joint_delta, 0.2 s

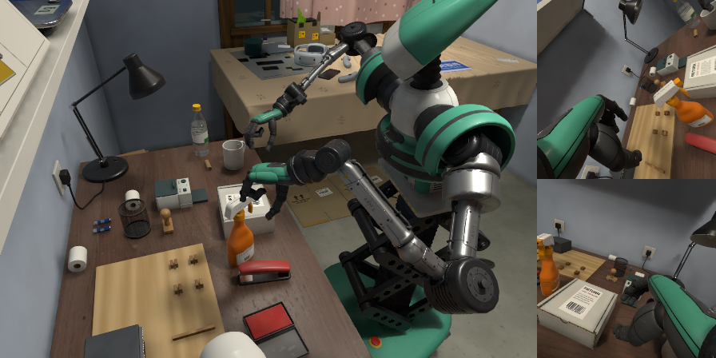R joints 34 103 -45 135 40 -12 78, 452 -235 186, 22 45 -86, 95 8 29, 40, tips 15 19 125, 24 74 125, 6 75 126, -10 40 66, -21 39 60. L joints 46 55 -15 125 62 -75 -3, 521 205 301, 36 4 -93, -71 66 -24, 37, tips 15 -11 124, 15 -82 125, 6 -44 74, -10 -41 66, -21 -39 60. Torso joints 212. Base. Camera 595 825 821, -13 -80 -58, -99 16 0

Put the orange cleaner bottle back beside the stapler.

R499500501500501499499500t500500500i500499500m500500500r500500500l501500500 L485509520496516509498499t500500500i500500500m500500500r500500500l500500500 B500500500
